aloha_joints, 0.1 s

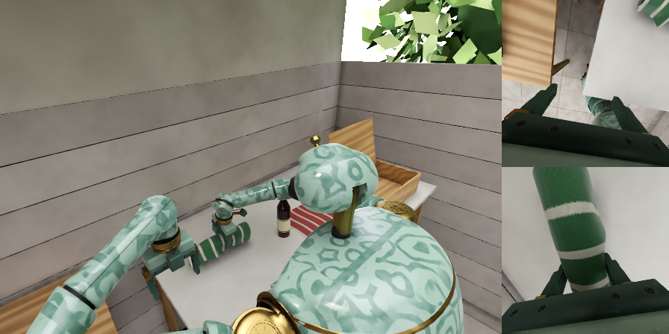R joints 98 3 -105 57 -116 82 -57, 627 -22 71, 20 0 -98, -98 1 -20, 62. L joints 128 66 -91 129 160 -126 111, 360 270 294, 0 -1 -100, 1 -100 1, 100. Torso joints 282. Base. Camera -129 394 827, 71 -55 -44, -63 -77 -5
[2.228, 1.150, -1.584, 2.247, 2.784, -2.206, 1.936, 0.91, 1.705, 0.054, -1.836, 0.990, -2.029, 1.433, -0.996, 0.56, 0.282, 0.000, 0.000, 0.000]

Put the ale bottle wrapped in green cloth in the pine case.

[2.227, 1.151, -1.584, 2.249, 2.783, -2.205, 1.936, 0.91, 1.854, 0.132, -1.821, 1.187, -2.005, 1.543, -0.952, 0.48, 0.282, 0.000, 0.000, 0.000]
